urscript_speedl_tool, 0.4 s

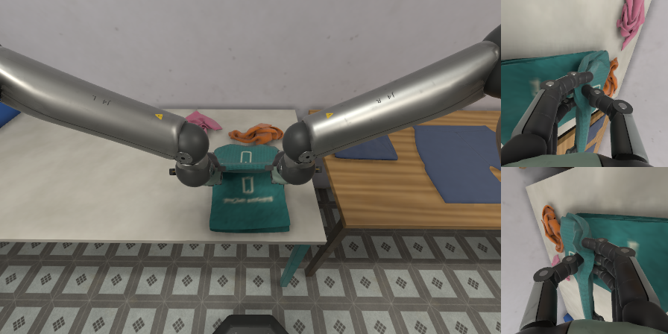R 95 501 445, -2 75 66, 2 66 -75, 5, tips 0 -8 141, 23 5 143, 0 15 147, -23 9 145. L -122 501 440, -2 75 66, -1 -66 75, 4, tips 0 4 141, 23 3 142, 0 -18 147, -23 -9 145. Base. Head 0 48. Camera 665, 0 75 67, 100 0 0

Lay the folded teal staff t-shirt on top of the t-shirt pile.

speedl(in_tool([0.000, 0.086, -0.003, -0.04, 0.00, 0.00]), a=5) # right
rq_move(255) # right
set_thumb([0.000, 0.000, 0.000]) # right
set_index([0.000, 0.000, 0.000]) # right
set_middle([0.000, 0.000, 0.000]) # right
set_ring([0.000, 0.000, 0.000]) # right
speedl(in_tool([0.001, -0.087, -0.001, 0.02, 0.01, -0.01]), a=5) # left
rq_move(255) # left
set_thumb([0.000, 0.000, 0.000]) # left
set_index([0.000, 0.000, 0.000]) # left
set_middle([0.000, 0.000, 0.000]) # left
set_ring([0.000, 0.000, 0.000]) # left
set_base([0.000, 0.000, 0.000])
set_head([0.00, 0.00])
